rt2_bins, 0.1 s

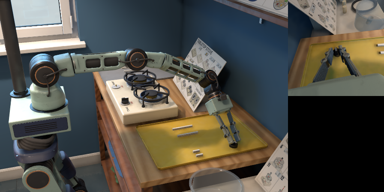R 759 -217 873, 14 -70 -70, -98 -19 0, 25. Base. Camera 52 -1258 1667, 26 86 -44, 96 -29 -1

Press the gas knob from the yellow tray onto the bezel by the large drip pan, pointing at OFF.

0 128 128 128 129 129 126 255 128 128 128
